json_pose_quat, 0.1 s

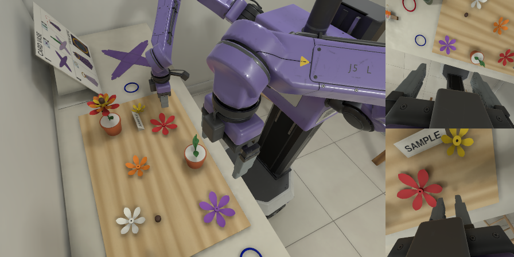R 435 -256 819, 0 0 -100, -28 -96 0, 23. L 498 183 1115, 0 0 -100, 0 -100 0, 94. Camera 677 352 1498, -32 -51 -80, -86 51 2
{"right": {"position": [0.435, -0.256, 0.819], "rotation": [0.002, 0.990, -0.142, 0.001], "gripper": 0.023}, "left": {"position": [0.498, 0.183, 1.115], "rotation": [0.000, -1.000, -0.001, -0.001], "gripper": 0.094}}

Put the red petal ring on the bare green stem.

{"right": {"position": [0.452, -0.227, 0.809], "rotation": [-0.002, 0.989, -0.146, -0.002]}, "left": {"position": [0.499, 0.184, 1.114], "rotation": [0.000, -1.000, -0.001, 0.000]}}
